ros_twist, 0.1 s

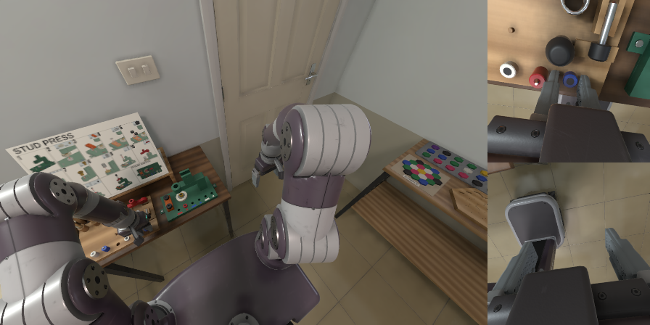R 276 -308 195, 0 0 -100, 0 -100 0, 94. L 416 209 11, 9 0 -100, 1 -100 0, 27. Base. Camera 7 -40 738, 54 -33 -77, -52 -86 0

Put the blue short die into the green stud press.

right_twist: {linear: {x: 0.000, y: 0.000, z: 0.000}, angular: {x: 0.00, y: 0.00, z: 0.00}}
right_gripper: {position: 0.094}
left_twist: {linear: {x: -0.005, y: -0.004, z: -0.003}, angular: {x: 0.00, y: 0.02, z: 0.00}}
left_gripper: {position: 0.010}
cmd_vel: {linear: {x: 0.000, y: 0.000}, angular: {z: 0.00}}
